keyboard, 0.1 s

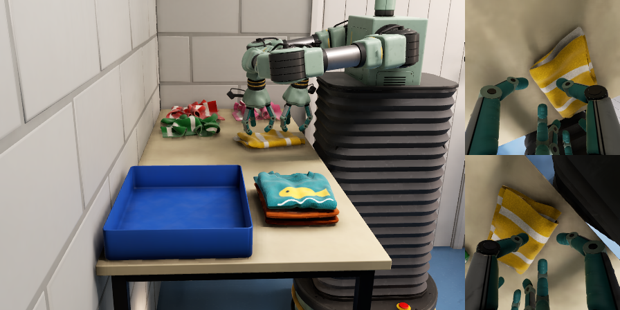R 212 427 1631, -9 98 19, 27 21 -94, 53, tips 0 -34 147, 30 18 147, -30 17 147. L 87 426 1594, 4 98 21, -28 -19 94, 53, tips 0 34 147, 30 -17 147, -30 -17 147. Base. Camera 506, 0 31 95, 100 -1 0

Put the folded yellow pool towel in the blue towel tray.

R> f7 x1 L> f7
